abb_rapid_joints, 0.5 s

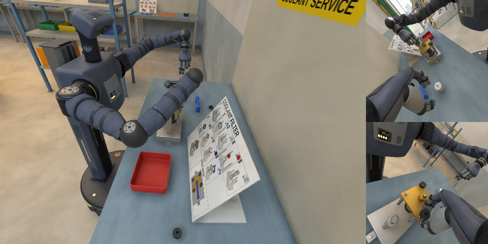R joints 88 27 -66 86 118 -92 -53, 475 -39 1016, 0 0 -100, -49 87 0, 22, tips 15 28 124, 24 64 125, 6 65 124, -9 40 59, -21 40 54. L joints 115 78 -93 101 129 -87 -51, 429 335 1043, 0 0 -100, -18 98 0, 38, tips 15 -21 124, 23 -73 125, 6 -73 125, -10 -40 66, -22 -39 59. Torso joints 591. Base. Camera 572 -768 1497, -7 78 -62, 99 15 6
T_ROB_R: MoveAbsJ [88.3,26.6,-66.1,86.3,118.4,-92.3,-53.4], vmax, fine, tool0;
T_ROB_R: g_MoveTo 22.0;
T_ROB_R: Set_thumb [15.4,27.7,124.3];
T_ROB_R: Set_index [24.2,64.2,125.1];
T_ROB_R: Set_middle [6.2,65.0,124.5];
T_ROB_R: Set_ring [-9.4,39.6,58.9];
T_ROB_R: Set_little [-21.2,40.2,53.6];
T_ROB_L: MoveAbsJ [115.3,77.6,-93.3,100.6,129.3,-87.0,-50.9], vmax, fine, tool0;
T_ROB_L: g_MoveTo 37.8;
T_ROB_L: Set_thumb [14.7,-20.7,124.0];
T_ROB_L: Set_index [23.5,-73.4,125.0];
T_ROB_L: Set_middle [6.0,-73.4,125.2];
T_ROB_L: Set_ring [-9.9,-40.1,66.2];
T_ROB_L: Set_little [-21.5,-38.8,59.3];
Set_torso [591.3];
Set_base [0.0,0.0,0.0];

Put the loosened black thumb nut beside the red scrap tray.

T_ROB_R: MoveAbsJ [88.8,26.3,-65.8,85.9,118.7,-92.7,-53.1], vmax, fine, tool0;
T_ROB_R: g_MoveTo 7.4;
T_ROB_R: Set_thumb [16.7,43.4,120.0];
T_ROB_R: Set_index [22.8,56.8,122.4];
T_ROB_R: Set_middle [6.0,58.3,121.9];
T_ROB_R: Set_ring [-10.4,40.7,57.6];
T_ROB_R: Set_little [-21.4,42.1,50.4];
T_ROB_L: MoveAbsJ [115.3,77.6,-93.3,100.5,129.3,-87.0,-50.9], vmax, fine, tool0;
T_ROB_L: g_MoveTo 37.9;
T_ROB_L: Set_thumb [14.9,-21.2,124.0];
T_ROB_L: Set_middle [5.9,-72.7,124.7];
T_ROB_L: Set_ring [-9.9,-40.1,65.6];
T_ROB_L: Set_little [-21.3,-38.8,59.3];
Set_base [0.1,0.0,0.0];
